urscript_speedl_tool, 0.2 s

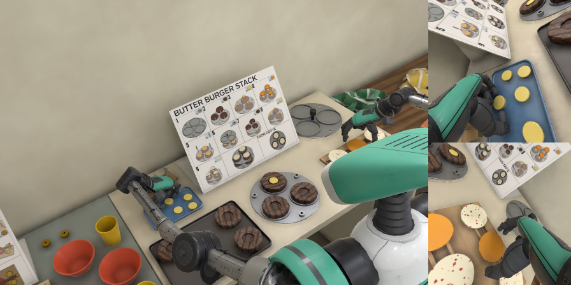R 401 992 1128, 1 100 0, -88 1 47, 80, tips 15 -1 124, 24 94 126, 6 94 125, -10 40 66, -22 39 60. L -266 1039 942, 1 100 0, -61 1 -79, 22, tips 17 -21 106, 17 -72 107, 6 -43 74, -10 -40 66, -21 -39 59. Base. Camera 1038, -7 64 76, 99 11 0

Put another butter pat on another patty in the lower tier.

speedl(in_tool([0.000, 0.000, 0.000, 0.00, 0.00, 0.00]), a=5) # right
rq_move(42) # right
set_thumb([0.000, 0.000, 0.000]) # right
set_index([0.000, 0.000, 0.000]) # right
set_middle([0.000, 0.000, 0.000]) # right
set_ring([0.000, 0.000, 0.000]) # right
set_little([0.000, 0.000, 0.000]) # right
speedl(in_tool([0.000, 0.000, 0.000, 0.00, 0.00, 0.00]), a=5) # left
rq_move(217) # left
set_thumb([0.005, -0.017, 0.000]) # left
set_index([0.006, 0.021, -0.001]) # left
set_middle([0.000, 0.000, 0.000]) # left
set_ring([0.000, 0.000, 0.000]) # left
set_little([0.000, 0.000, 0.000]) # left
set_base([0.000, 0.000, 0.00])
